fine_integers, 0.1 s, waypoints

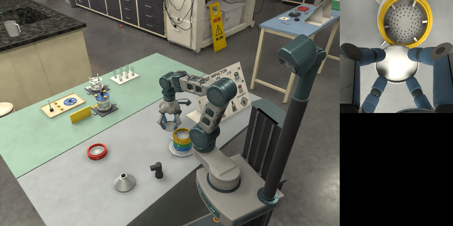R 166 -365 164, 0 -1 -100, 96 29 0, 58, tips 0 -38 157, 39 0 157, 0 39 158, -38 0 158. Base. Camera 605 634 1063, -32 -73 -61, -91 42 -2
16609,-36529,16402,18721,25172,-76,5787,0,-3766,15729,3892,0,15721,0,3921,15753,-3798,0,15751,0,0,0

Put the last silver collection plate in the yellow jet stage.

13248,-32378,15311,19131,25017,22,4322,0,-2520,15337,2046,0,15113,0,1977,15115,-1955,0,15130,19,1,9
